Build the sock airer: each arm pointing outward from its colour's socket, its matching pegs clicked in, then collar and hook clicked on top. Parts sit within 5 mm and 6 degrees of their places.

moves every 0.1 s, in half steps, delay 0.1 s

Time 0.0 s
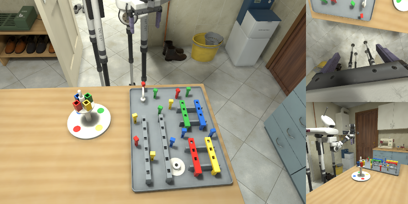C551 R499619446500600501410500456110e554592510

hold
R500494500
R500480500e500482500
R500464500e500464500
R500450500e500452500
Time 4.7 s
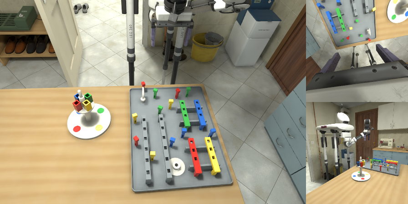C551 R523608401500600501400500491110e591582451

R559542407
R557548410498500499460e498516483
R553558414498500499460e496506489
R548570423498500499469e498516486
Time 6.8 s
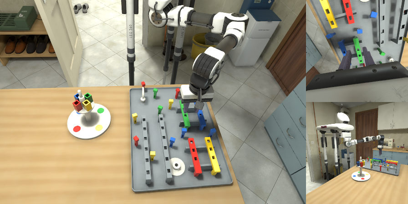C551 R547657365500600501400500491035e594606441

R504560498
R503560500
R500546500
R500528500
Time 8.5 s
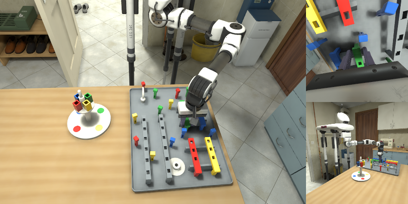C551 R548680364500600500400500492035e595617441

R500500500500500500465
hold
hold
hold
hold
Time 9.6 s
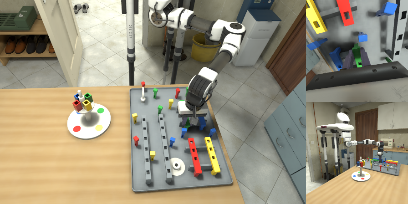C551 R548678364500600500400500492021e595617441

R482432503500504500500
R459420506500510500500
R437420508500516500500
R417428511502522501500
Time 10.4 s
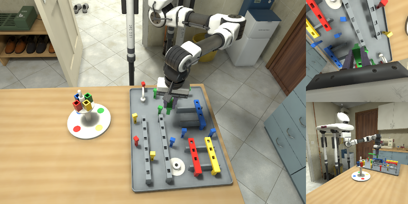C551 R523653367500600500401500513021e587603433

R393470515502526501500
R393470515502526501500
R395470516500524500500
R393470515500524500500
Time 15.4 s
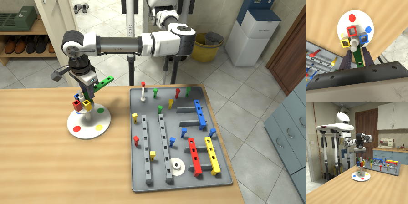C551 R445652378500600500424500565033e532601401

hold
R498488499
R501474498
R508454496
R520444491500498500500
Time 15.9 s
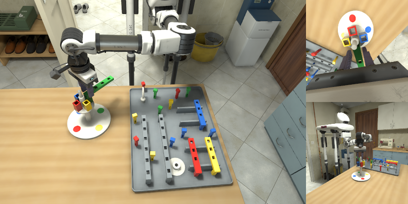C551 R445649378500600500424500565033e532600402

R550450476500494500500
R577468464500488500500
R596490457501484498500
R599504453500480500500
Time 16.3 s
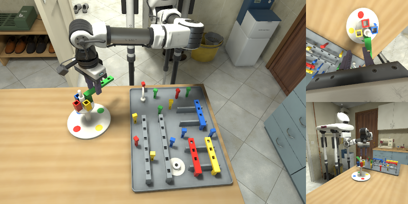C551 R457640372500600500420500560033e539596404

R599514453500478500500
R599518453500478500500
R599522453501478498500
R599522453500476500500
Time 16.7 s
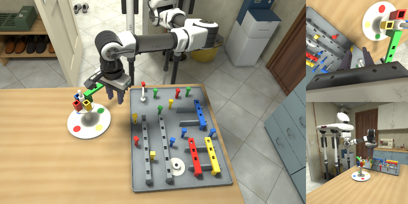C551 R477643363500600500412499547033e553598408

R600520455500476500500
R600520455500478500500
R600520455500478497500
R599520453500478497500
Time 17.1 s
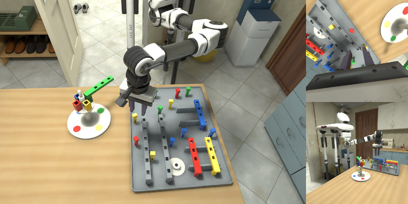C551 R498647353499600501405499532033e563600413

R599520453500478500500
R599520453500476500500
R600520455500476500500
R597522455498478499500
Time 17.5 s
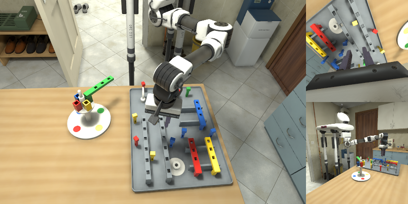C551 R518651343500600501401500516033e570603416

R597526455498478499500
R596530454500478500500
R592542456500480500500
R582554461500482500500
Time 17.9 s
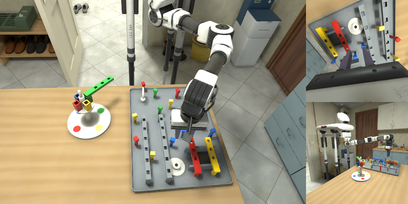C551 R539657334499600501400499500033e572606417

R564564472498486499500
R541566481498492499500
R520554491
R507538495
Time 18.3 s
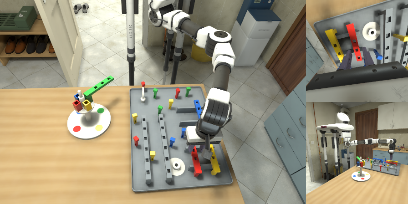C551 R550670329500600501400500492033e572613416

R500520500
R499510502
hold
R500502500
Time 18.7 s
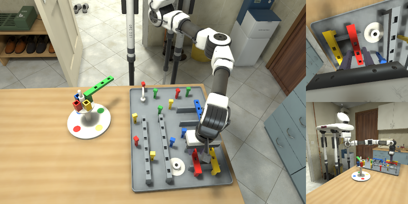C551 R551674329500600500400500492033e573615416

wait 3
R501510498
R501522498500498500500
R501530498
R500526497
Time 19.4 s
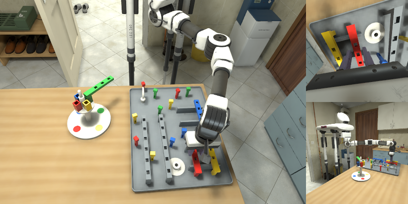C551 R551676328500600500400500492033e573617416

R500516500
hold
hold
R500500500500500500467
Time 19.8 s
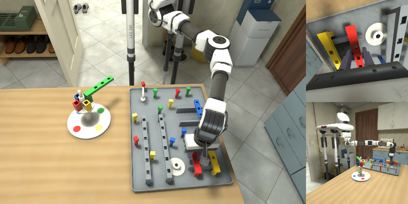C551 R551680328500600500400500491033e573618416

hold
hold
hold
hold
hold
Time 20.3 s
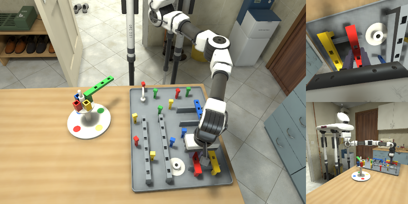C551 R551680328500600500400500491021e573618416

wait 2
R500488500
R498472499
R494444501500496500500
R489422501500492500500
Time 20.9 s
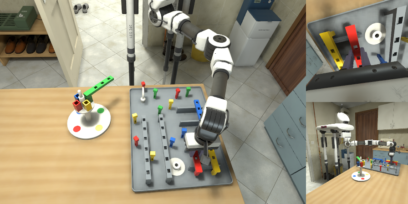C551 R551676328500600500400500491021e572617416

R478404505500482500500
R464402507500470500500
R454414509500464500500
R450430511500462500500
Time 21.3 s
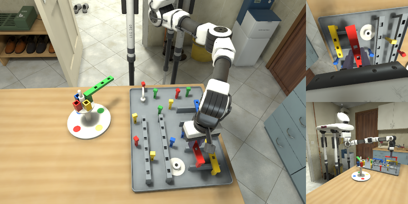C551 R545657329500600500403500475021e571608416

R446442513500460500500
R439446513502460501500
R435454514502460501500
R432460515500460500500
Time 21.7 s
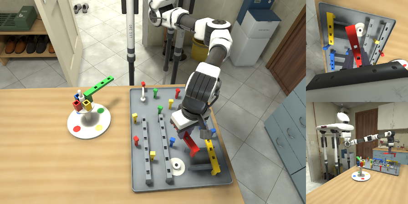C551 R534645332500600500414500449021e567601415

R432464515500460500500
R429466515500460500500
R426470515502460501500
R423474516502460501500
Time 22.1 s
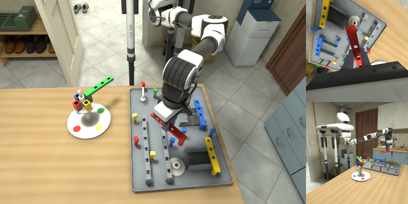C551 R519638335501600500432500427021e562596413

R423478516500460500500
R425480517500460500500
R423482516500460500500
R423484516500460500500
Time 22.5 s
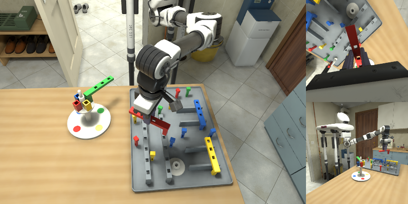C551 R503633338500600500456501410021e555592411

R423484516500460500500
R422484517502460501500
R422486517502460501500
R422486517500460500500
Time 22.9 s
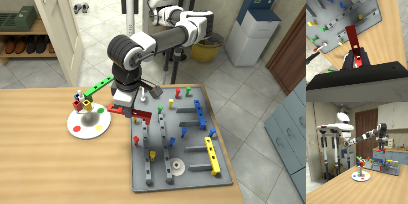C551 R487630342500600501483501401021e546589409

R422486517500460500500
R422484517499460502500
R423486516499460502500
R423486516500460500500
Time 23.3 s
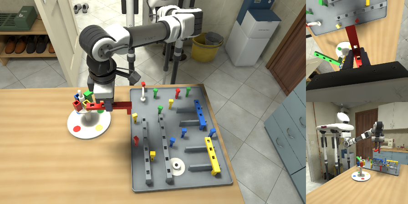C551 R471627345500600500512500401021e536586407

R422486517500460500500
R422486517500460500500
R422488517500460500500
R422492517500460500500
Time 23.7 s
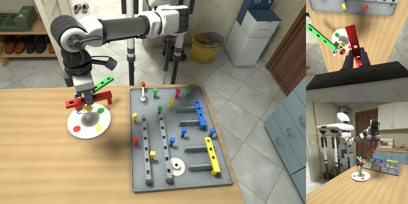C551 R455624349500600501540500408021e524584406

R422498517500460500500
R419504518500462500500
R415520519500462500500
R414538518500464500500
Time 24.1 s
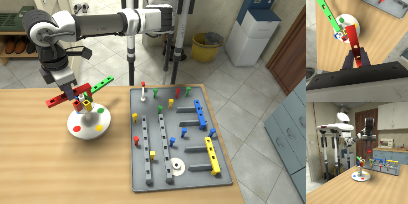C551 R439624352500600501564500423021e510584406

R432560515500472500500
R454570509500484500500
R479560504500492500500
R493540502
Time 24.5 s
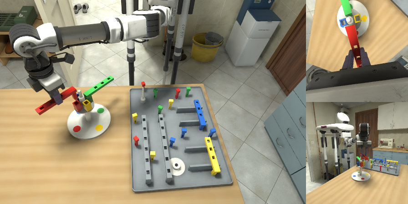C551 R426636355501600501576500435021e500589406

R500520500
R500510500
hold
hold
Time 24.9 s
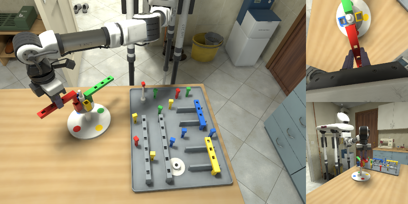C551 R426640355500600501577500436021e500591405

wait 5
R503502500
R503508500
R503518500
R501526498
